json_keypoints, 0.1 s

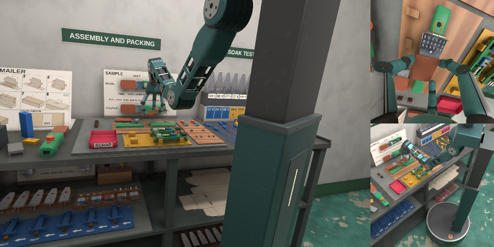R 574 -149 100, 1 0 -100, -79 61 -1, 62, tips 0 -48 153, 20 11 155, -40 23 154. Base. Camera -313 537 357, 67 -70 -27, -70 -71 8
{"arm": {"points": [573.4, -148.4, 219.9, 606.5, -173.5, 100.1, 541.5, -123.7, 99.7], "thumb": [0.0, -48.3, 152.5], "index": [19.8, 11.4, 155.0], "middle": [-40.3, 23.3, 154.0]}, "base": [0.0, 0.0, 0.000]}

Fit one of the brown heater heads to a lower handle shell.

{"arm": {"points": [544.3, -102.3, 224.5, 568.2, -120.6, 104.4, 519.8, -83.5, 104.6], "thumb": [0.0, -43.4, 152.6], "index": [12.0, 7.5, 150.2], "middle": [-31.4, 18.7, 151.9]}}
